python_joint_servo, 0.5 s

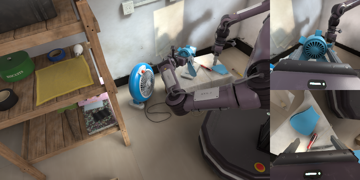R joints 57 92 -87 103 -57 12 90, 331 -419 388, 1 30 -95, -17 94 30, 110. L joints 62 15 -80 74 -31 27 53, 496 -205 538, -12 -95 -28, -99 10 7, 85. Torso joints 308. Base. Camera 166 764 1285, 44 -54 -71, -84 -52 -13
right.servo_j([0.991, 1.607, -1.511, 1.805, -0.996, 0.204, 1.576])
right.gripper.move(0.110)
left.servo_j([1.090, 0.264, -1.397, 1.289, -0.543, 0.472, 0.918])
left.gripper.move(0.085)
torso.move(0.308)
base.move(0.000, 0.000, 0.000)

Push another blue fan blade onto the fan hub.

right.servo_j([0.955, 1.582, -1.493, 1.773, -1.032, -0.033, 2.311])
left.servo_j([1.115, 0.276, -1.443, 1.307, -0.491, 0.474, 0.752])
left.gripper.move(0.076)
